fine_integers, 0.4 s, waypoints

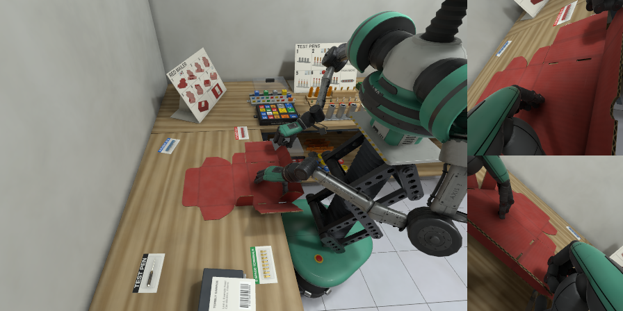R 317 -161 34, 31 7 -95, 93 17 31, 5, tips 16 19 107, 19 33 79, 6 44 74, -10 40 67, -21 39 59. L 386 44 15, 2 -2 -100, -71 70 -3, 96, tips 15 10 122, 21 -105 124, 4 -104 125, -13 -107 122, -28 -103 103. Base. Camera 565 583 713, -3 -72 -69, -100 5 -1
31664,-16070,3424,18668,22493,3752,455,1605,1871,10679,1929,3257,7860,613,4394,7435,-1001,4013,6659,-2150,3936,5919,38562,4376,1545,-12088,28828,-409,9600,1490,1008,12248,2076,-10532,12434,420,-10388,12539,-1266,-10687,12180,-2759,-10342,10273,0,0,0

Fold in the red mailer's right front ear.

35711,-15281,3424,17150,24541,3111,488,1596,1864,10686,1927,3254,7847,637,4364,7478,-1022,4016,6610,-2108,3928,5991,38494,4708,370,-12077,29000,-96,9600,1702,769,12314,2074,-10502,12491,218,-10713,12635,-1260,-10628,12187,-2774,-10470,10237,4,-15,0
